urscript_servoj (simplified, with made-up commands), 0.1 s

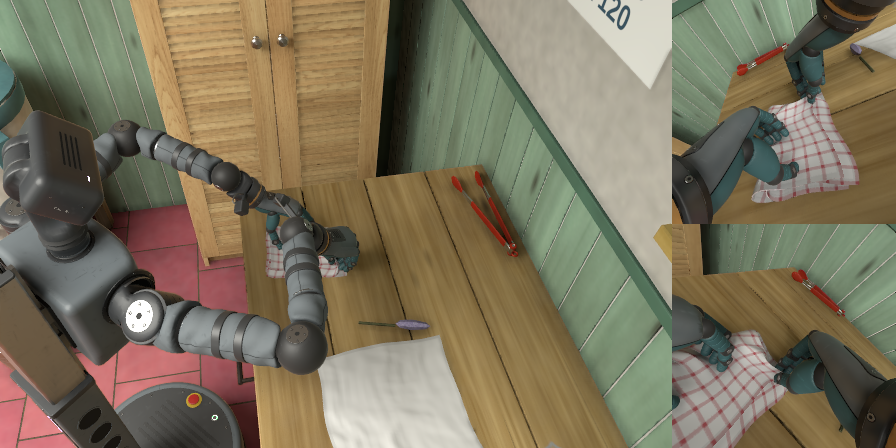R joints 123 72 -123 122 62 -67 80, 457 -274 881, 7 10 -99, 92 -38 2, 0, tips 15 38 125, 21 53 126, 4 54 127, -12 47 122, -27 49 110. L joints 93 11 -95 93 68 -46 58, 443 -161 871, -10 -28 -96, -78 62 -10, 44, tips 15 -17 124, 21 -76 126, 4 -77 125, -13 -77 121, -28 -79 109. Torso joints 609. Camera -163 -738 1879, 53 39 -75, 60 -80 0
right: servoj([2.1520, 1.2576, -2.1408, 2.1229, 1.0766, -1.1701, 1.4042])
right: rq_move(254)
right: set_thumb([0.015, 0.038, 0.125])
right: set_index([0.021, 0.053, 0.126])
right: set_middle([0.004, 0.054, 0.127])
right: set_ring([-0.012, 0.047, 0.122])
right: set_little([-0.027, 0.049, 0.110])
left: servoj([1.6218, 0.1972, -1.6496, 1.6190, 1.1929, -0.8019, 1.0187])
left: rq_move(137)
left: set_thumb([0.015, -0.017, 0.124])
left: set_index([0.021, -0.076, 0.126])
left: set_middle([0.004, -0.077, 0.125])
left: set_ring([-0.013, -0.077, 0.121])
left: set_little([-0.028, -0.079, 0.109])
set_torso([0.609])

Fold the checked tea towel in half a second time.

right: servoj([2.1543, 1.2631, -2.1421, 2.1327, 1.0681, -1.1878, 1.4095])
right: rq_move(255)
right: set_thumb([0.017, 0.065, 0.115])
right: set_index([0.020, 0.038, 0.120])
right: set_middle([0.005, 0.044, 0.122])
right: set_ring([-0.012, 0.048, 0.122])
right: set_little([-0.028, 0.050, 0.110])
left: servoj([1.6184, 0.1972, -1.6529, 1.6203, 1.1842, -0.8001, 1.0235])
left: rq_move(138)
left: set_thumb([0.014, -0.018, 0.124])
left: set_ring([-0.013, -0.077, 0.122])
